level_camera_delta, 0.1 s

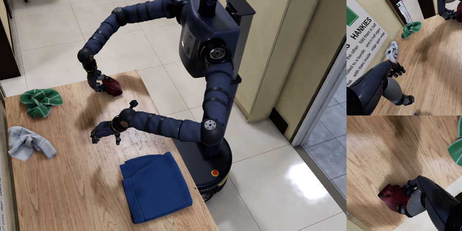R -267 1199 1280, 62 64 45, -52 77 -38, 35, tips 15 22 125, 21 71 126, 4 71 125, -13 72 122, -28 74 109. L -203 1138 876, 0 100 0, 95 0 -30, 70, tips 15 -4 124, 21 -89 125, 4 -89 125, -12 -89 122, -27 -92 108. Base. Camera 2046, 5 74 67, 100 -6 0

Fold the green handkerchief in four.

R496493497498501502503t500498500i500503500m500503500r500503500l500503500 L500500500500500500501t500500500i500500500m500500500r500500500l500500500
